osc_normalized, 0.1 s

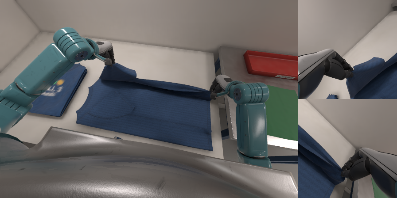R 482 -249 86, 10 0 -99, 99 0 10, 0, tips 16 36 125, 21 49 125, 5 48 126. L 488 254 181, 11 0 -99, -99 0 -11, 0, tips 14 -39 125, 22 -50 125, 3 -50 125. Base. Camera 124 11 584, 45 8 -89, 18 -98 0

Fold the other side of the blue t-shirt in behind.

[0.000, 0.000, 0.000, 0.000, 0.000, 0.000, 1.00, 0.000, 0.000, 0.000, 0.000, 0.000, 0.000, 0.000, 0.000, 0.000, 0.000, 0.000, 0.000, 0.000, 0.000, 0.000, 1.00, 0.000, 0.000, 0.000, 0.000, 0.000, 0.000, 0.000, 0.000, 0.000, 0.000, 0.000, 0.000]
